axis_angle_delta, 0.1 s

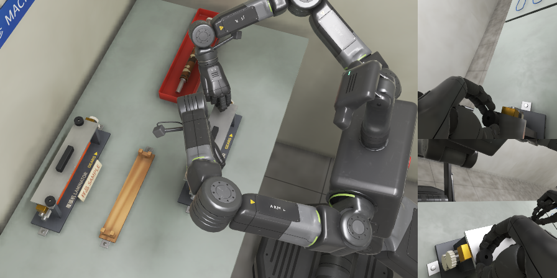R 485 -131 117, -1 0 -100, -67 74 1, 21, tips 15 29 124, 23 64 125, 7 66 126, -11 43 56, -22 42 51. L 447 133 118, 1 0 -100, 67 -74 0, 21, tips 15 -29 124, 24 -64 125, 6 -66 125, -10 -43 57, -22 -41 52. Base. Camera 219 784 1456, 16 -49 -85, -95 -33 1

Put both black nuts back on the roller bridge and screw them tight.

right position: 0.0 0.0 0.2; rotation: 0.01 -0.18 0.98 2.5; gripper: 2.1; thumb: 0.0 -0.1 0.0; index: 0.0 0.1 0.0; middle: 0.0 0.1 0.0; ring: 0.0 0.0 0.0; little: 0.1 0.0 0.1
left position: 0.0 0.1 0.1; rotation: 0.02 0.03 1.00 2.0; gripper: 2.2; thumb: 0.0 0.1 0.0; index: 0.0 -0.1 0.0; middle: 0.0 -0.1 0.0; ring: 0.0 0.0 0.0; little: 0.0 0.0 -0.1
base: 0.0 0.0 0.0
